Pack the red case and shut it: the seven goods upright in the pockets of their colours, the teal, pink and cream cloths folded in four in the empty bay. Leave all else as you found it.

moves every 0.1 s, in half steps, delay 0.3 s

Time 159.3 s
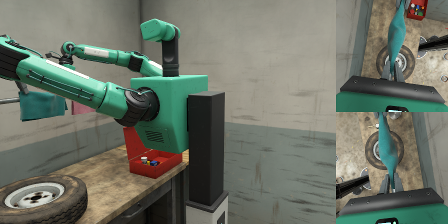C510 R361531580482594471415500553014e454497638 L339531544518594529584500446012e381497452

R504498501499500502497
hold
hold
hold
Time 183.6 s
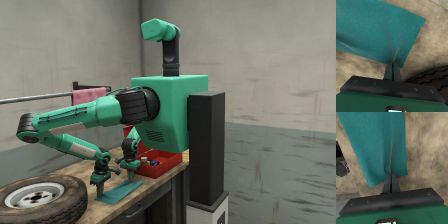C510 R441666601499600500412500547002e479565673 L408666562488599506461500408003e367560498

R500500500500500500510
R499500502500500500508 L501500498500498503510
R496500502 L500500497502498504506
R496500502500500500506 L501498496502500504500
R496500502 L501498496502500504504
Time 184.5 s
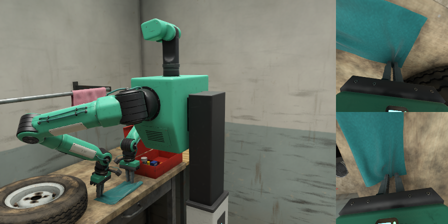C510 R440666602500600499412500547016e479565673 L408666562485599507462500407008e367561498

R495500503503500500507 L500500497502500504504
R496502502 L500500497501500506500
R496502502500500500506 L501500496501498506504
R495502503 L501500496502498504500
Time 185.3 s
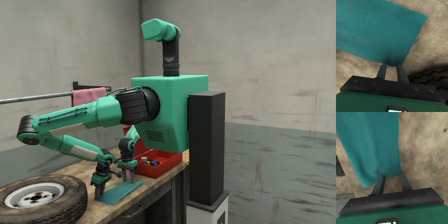C510 R437666603500600499412500547041e478564673 L408666561479597508463500407028e367562498

R500502500502500501503
R502502501
hold
R503502500
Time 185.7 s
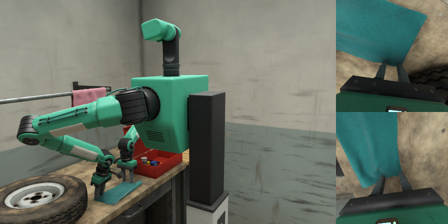C510 R437666604500600499412500547041e478564673 L407666560478597509463500407031e367562498

R503502500501500498497
R503502500501500498490
hold
R503502500502500501509
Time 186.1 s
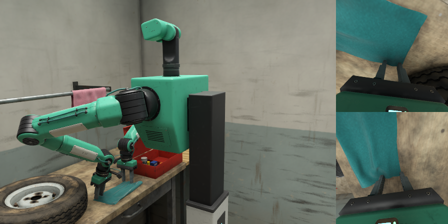C510 R437666604500600500412500547043e478564673 L407666560478597509463500407031e367562498

hold
R503502500
hold
L501498498
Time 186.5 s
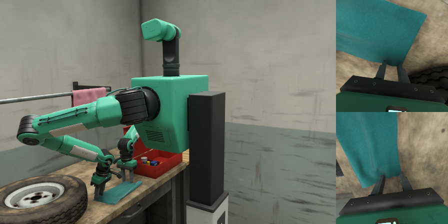C510 R436666604500600500412500547043e478564673 L407666560478597509463500407031e367562498

R503494500 L504488498
R503486500 L505476497
R503478497499500502500e497482503 L508458493e493470497
R504472495 L509442489500498500503e491458492
R503474493500492500500 L506424479498496496500
R504480488500482500500 L505412471498494490500
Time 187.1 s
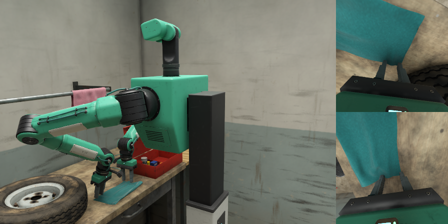C510 R437665604500600500412500547044e478564673 L408663560478597509463500407031e367561497

R503484484500476500500 L505406465496492489500
R504488483500472500500 L502410463495490491503
R504490483500470500500 L488420454496490492500
R503490484500472500497 L471432443498490490500
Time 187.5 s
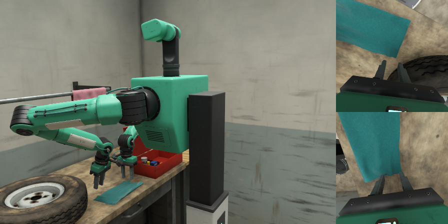C510 R437660603500600500409500541044e477559674 L409648556481598507465500406034e365549491

R502490481500472500500 L457444435499490492500e515448386
R504490480500472500500 L453452431498492493504
R505490481500472500500 L451452430498492493500
R504490483500472500500 L451452430498492493500
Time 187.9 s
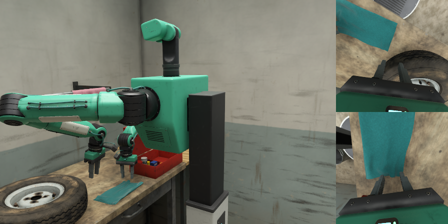C510 R437657599500600500402500521041e474557672 L406630546488599504472500404037e365537474

R501492483500472500500 L450454431497492495500
R498494480500470500500 L450454431497490495500e553508393
R493496471500470500500 L452454433498490493500e556514402
R488498457500468500500 L453454434498492493503e555512419
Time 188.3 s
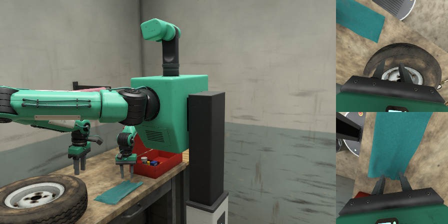C510 R438655595500600500400500499041e470555669 L395620531493600503478501402041e373530447

R485498452499468502500e456494459 L462462449498494496500
R482500452499468502500e457496458 L475474464498494499500
R480502455500468500500 L487486484
R482504455500468500500 L500496497498500499500
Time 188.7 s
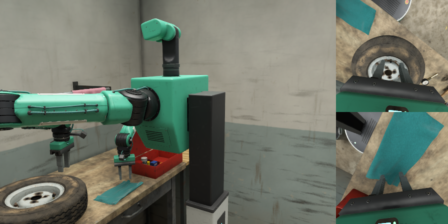C510 R436655590500600500402500479041e464554664 L385611517498600501484501401041e386532425

R481500454500468500500 L503498503
R482500452500468500500
R482502452499468502500
R482502452499468502500
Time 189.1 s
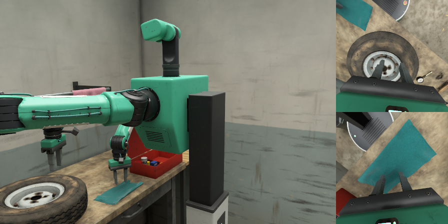C510 R431655578500600500412500453041e455554655 L380607511500600501487501401044e390532420

R482502452500468500500
R482502452500468500500
R482500452500468500500
R482500455499470502500
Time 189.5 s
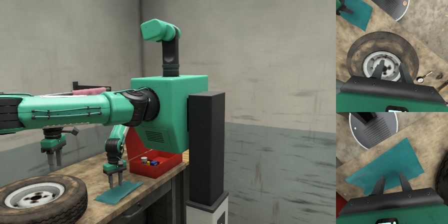C510 R427656567500600500426500433041e448554645 L380607511500600500487500401044e390532420

R486500463499476502500
R492500475500484500500
R497500487500492500500
hold
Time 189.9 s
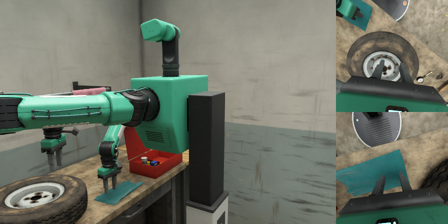C510 R423656557500600500442500418041e442555635 L380607511500600500487500401044e389532420

hold
R503498503
hold
hold
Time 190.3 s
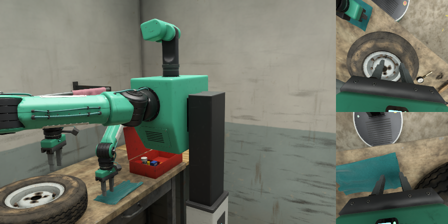C510 R421657553500600500451500413041e441556631 L380607511500600500487500401044e389532420

hold
hold
R503498503
R505498504 L505496504
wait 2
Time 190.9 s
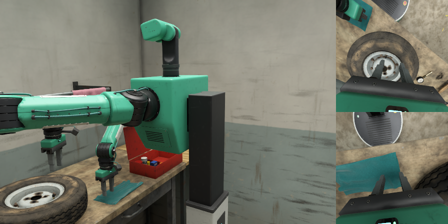C510 R421657553500600500451500413041e441556631 L380607511500600500487500401044e389532420

L503498500
hold
R502506501500498500500
R499518502
R499528502500498500500
R500534500502496501500
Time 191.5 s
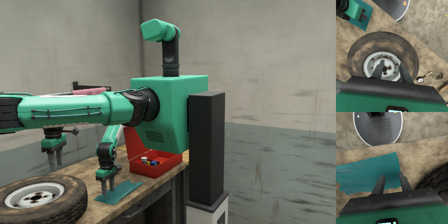C510 R421657553500600500451500413041e441555632 L380606511500600500487500401044e389532421

R500530500
R503520500
R503512500
R503506500
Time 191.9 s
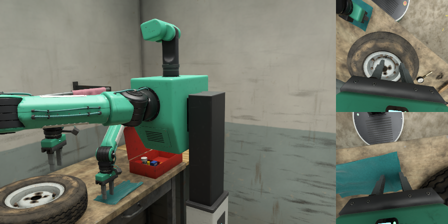C510 R420661554501600500452500412041e441559630 L380606511500600500487500401044e389532421

R502502501
hold
hold
hold
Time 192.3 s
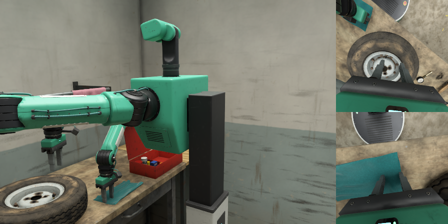C510 R420666553500600500453500412040e441561629 L380606511500600500487500401044e389532421

R502504501
R504506501
R503506503500500500500
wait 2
R503506500500500500493
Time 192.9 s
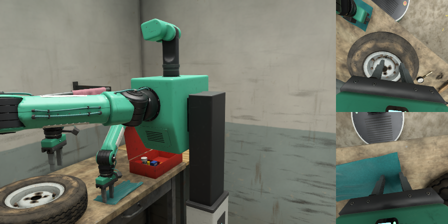C510 R420666553500600500453500412040e441562629 L380606511500600500487500401044e389532421

hold
R503506503
hold
R503506503501500498493
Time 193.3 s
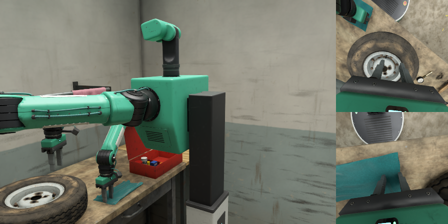C510 R420666553500600499453499412034e441562630 L380606511500600500487500401044e389532421

hold
hold
R505506504502500501500
R505506504502500501494
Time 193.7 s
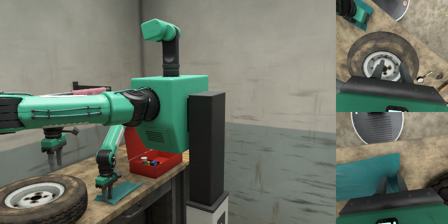C510 R420666553500600499453500412027e441562629 L380606511500600500487500401044e389532421

hold
hold
hold
R503506503501500498494
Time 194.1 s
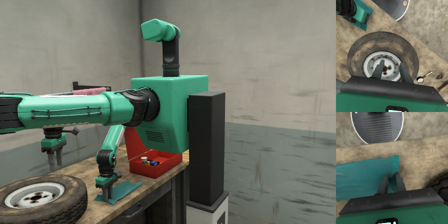C510 R420666553499600500453499412022e441562629 L380606511500600500487500401044e389532421

hold
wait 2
R505506504500500500494
hold
hold
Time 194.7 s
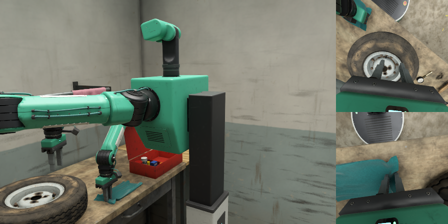C510 R420666553500600500453500412016e441562629 L380606511500600500487500401044e389532421

hold
R505506504501500498496
hold
hold
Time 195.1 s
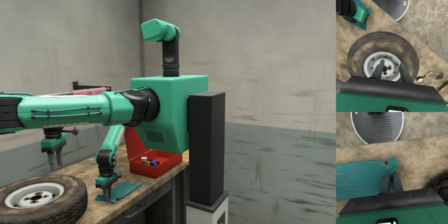C510 R420666553500600499453499412011e441562630 L380606511500600500487500401044e389532421

hold
R504506501500500500497
hold
hold
hold
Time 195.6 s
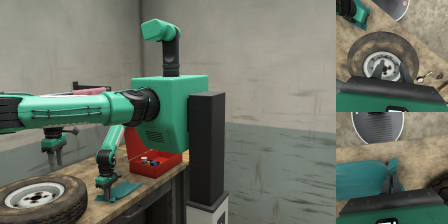C510 R420666553500600500453500412006e441562629 L380606511500600500487500401044e389532421

R503506500500500500497
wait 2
R504500501
R506492502
R506480505502502501500e497482503
R508470506502504501500e496472505 L504498501
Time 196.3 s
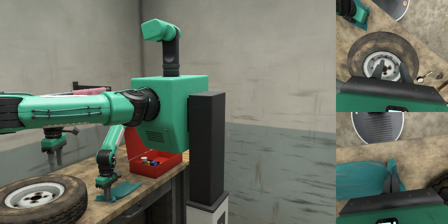C510 R420666553500600500453500412002e441562629 L380606511500600500487500401044e389532421

R510464510e502476514
R510460513500502500500e503474518
R510458516
R510460516500502500500
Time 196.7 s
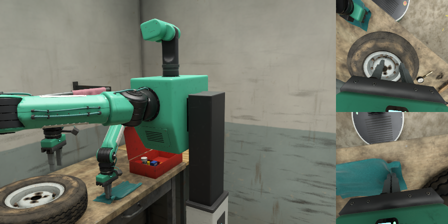C510 R421662554500600500452500412002e441558630 L380606511500600500487500401044e389532421

R510468510
R508478506
R505488504
hold
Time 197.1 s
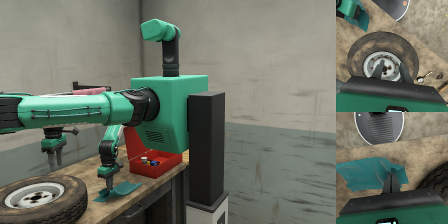C510 R422654557499600500451500413002e442552635 L380607511500600500487500401044e389532421

R502498501500502500500
hold
R504500501500500500500
hold
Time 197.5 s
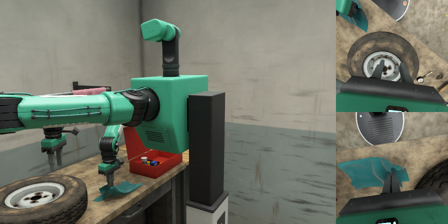C510 R423651558500600500450500413002e442550636 L380607511500600500487500401044e389532421

hold
hold
R500508497
R498520493500498500500
R496530489500496500500
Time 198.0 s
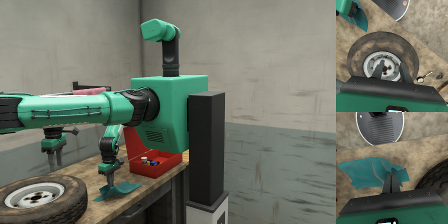C510 R423651558500600500450500413002e442550636 L380607511500600500487500401044e389532421

R496536489499496502500
R498536490499496502500
R498532493
R499526494
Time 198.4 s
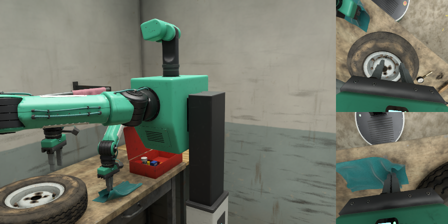C510 R422656556500600500452500413002e442553634 L380607511500600500487500401044e389532421

R501524496
R500520497
R501512498
R503504500
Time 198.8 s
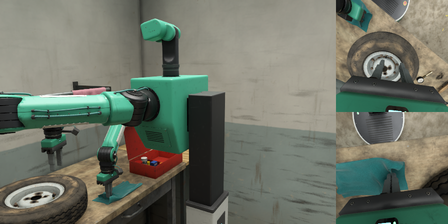C510 R421663555500600500453500412002e441558631 L380607511500600500487500401044e389532421

hold
hold
R501498498500500500510
R499498494500500500513
R498500493
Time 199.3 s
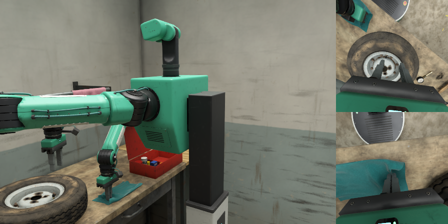C510 R421666555500600500453500412002e441561630 L380607511500600500487500401044e389532421

R499500492500500500510
R499498492
R498498490500500500510
R496498492
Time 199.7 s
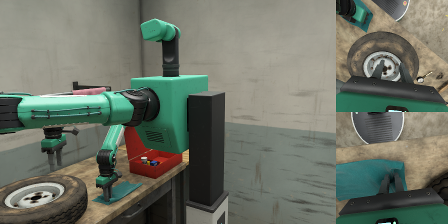C510 R420666554500600500453500412015e441561629 L380607511500600500487500401044e389532421

R498498493500500500509
R499492494
R503484497500500500508
R508480509
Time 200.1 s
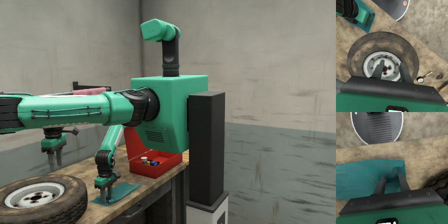C510 R419666551500600500453500412043e440561628 L380607511500600500487500401044e389532421

R513482518500500500504
R514486521
R511492519
R508496509
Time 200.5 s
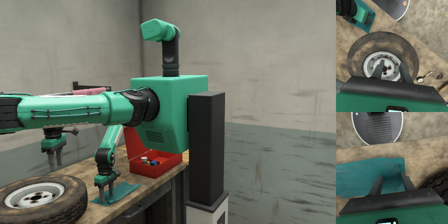C510 R419663551500600500453500412052e440560628 L380607511500600500487500401044e389532421

hold
hold
hold
hold
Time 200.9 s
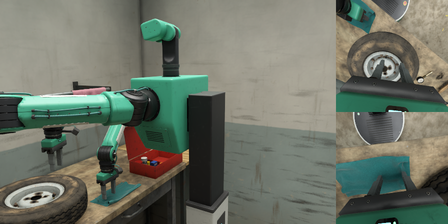C510 R421661555500600500453500412056e441558632 L380607511500600500487500401044e389532421

R497504500
R488510498500502500500
R488514498
R491514498499502502500
R497512500
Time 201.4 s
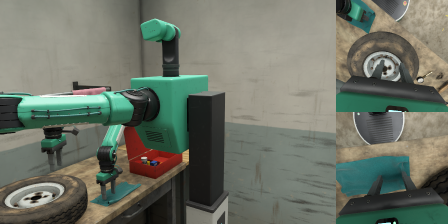C510 R421662555500600500453500412056e441558631 L380607511500600500487500401044e389532421

R503510500
R503506500
R503504500
hold
